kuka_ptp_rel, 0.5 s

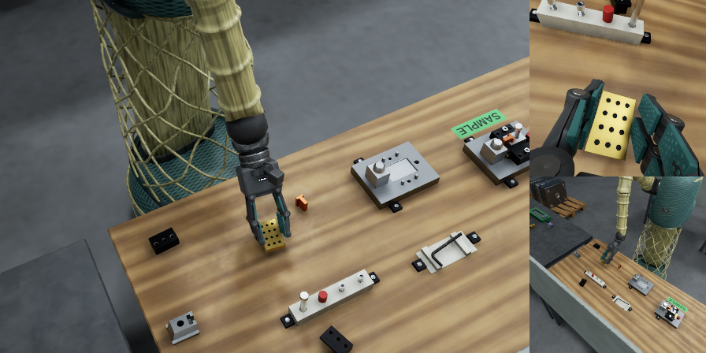R joints 123 5 5 116 -151 -37 -14, 765 -256 60, 62 -21 -76, -33 -94 -1, 43. Torso joints 764. Base. Camera 1290 -682 1123, -48 38 -79, 62 79 0

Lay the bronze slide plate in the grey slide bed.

PTP_REL {A1 3.04, A2 8.33, A3 8.11, A4 1.84, A5 -8.49, A6 3.24, A7 -17.84}
GRIP(33.5)
SET_torso({t1 0.9})
